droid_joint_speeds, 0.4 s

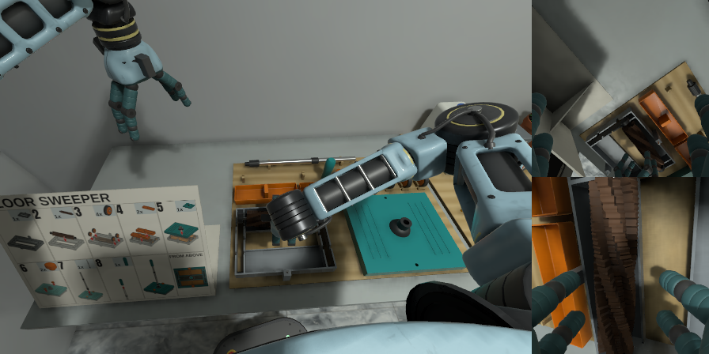R joints 84 41 -113 134 -135 84 116, 374 -132 88, 39 -11 -91, -88 25 -41, 61, tips 19 -39 131, 19 38 131, -19 39 131, -19 -38 131. L joints 105 18 -87 62 -81 103 -4, 558 99 340, 0 0 -100, 64 -77 0, 112, tips 19 66 131, 19 -66 131, -19 -66 131, -19 66 131. Torso joints 729. Base. Camera 127 -20 622, 59 -16 -79, -26 -97 0

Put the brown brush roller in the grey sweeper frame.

[0.00, -0.01, 0.00, 0.00, -0.02, 0.02, 0.01, 0.45, 0.000, 0.000, 0.000, 0.000, 0.000, 0.000, 0.000, 0.000, 0.000, 0.000, 0.000, 0.000, 0.00, 0.00, 0.00, 0.00, 0.00, 0.00, 0.00, 0.00, 0.000, 0.000, 0.000, 0.000, 0.000, 0.000, 0.000, 0.000, 0.000, 0.000, 0.000, 0.000, 0.000, 0.000, 0.000, 0.000]
